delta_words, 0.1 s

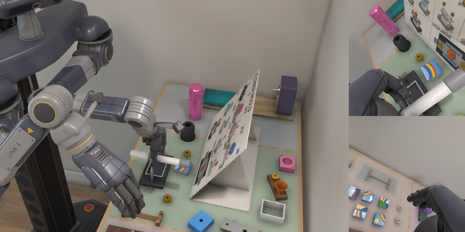R -121 654 544, 0 100 0, 89 0 -47, 96, tips 15 -12 123, 21 106 124, 4 106 125, -13 107 122, -28 104 102. L -51 859 866, -5 98 -17, -29 -18 -94, 16, tips 15 -30 124, 24 -60 125, 6 -60 125, -10 -41 57, -21 -40 52. Base. Camera 1001, 0 63 78, 100 0 0

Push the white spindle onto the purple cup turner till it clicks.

R up 1 L right 19 up 23 away 44 tipaway 0 close 15t502479493i498510497m500508496r500499499l500500500 B500500500
